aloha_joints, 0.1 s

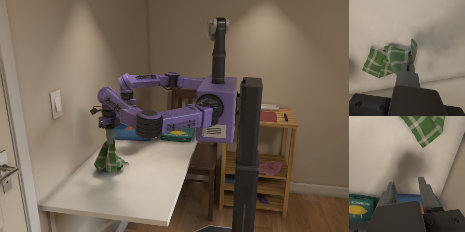R joints 92 21 95 83 -48 -119 -6, 531 -42 975, 0 0 -100, 95 32 0, 46. L joints 94 56 93 103 54 117 -15, 506 247 970, 1 -1 -100, 38 92 0, 2. Torso joints 717. Base. Camera -71 1509 1526, 21 -93 -31, -98 -22 0
[1.633, 0.983, 1.623, 1.794, 0.947, 2.034, -0.256, 0.02, 1.609, 0.366, 1.663, 1.453, -0.845, -2.076, -0.101, 0.49, 0.717, 0.000, 0.000, 0.000]

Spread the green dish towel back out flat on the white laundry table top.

[1.552, 1.076, 1.625, 1.827, 0.935, 1.954, -0.373, 0.00, 1.554, 0.291, 1.673, 1.356, -0.920, -2.049, -0.230, 0.49, 0.717, 0.000, 0.000, 0.000]
